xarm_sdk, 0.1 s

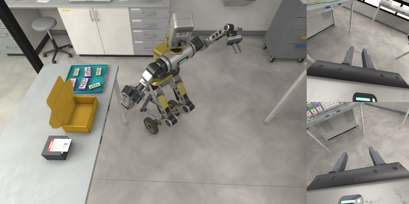R 305 -418 139, 82 39 -43, 43 -90 0, 65. L 305 418 139, 82 -38 -42, -42 -91 -1, 26. Base. Camera 795 -860 1049, -48 40 -78, 66 75 -2
right.set_servo_cartesian([305.3, -418.4, 138.7, 179.9, -64.8, 25.4])
right.set_gripper_position(499)
left.set_servo_cartesian([304.8, 418.0, 138.7, -179.3, -65.1, -25.6])
left.set_gripper_position(198)
base.move(0.0, 0.0, 0.0)

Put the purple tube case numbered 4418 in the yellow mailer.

right.set_servo_cartesian([305.6, -418.5, 138.6, 179.9, -64.8, 25.4])
left.set_servo_cartesian([305.3, 418.0, 138.6, -179.3, -65.2, -25.6])
base.move(5.8, 0.0, -1.2)
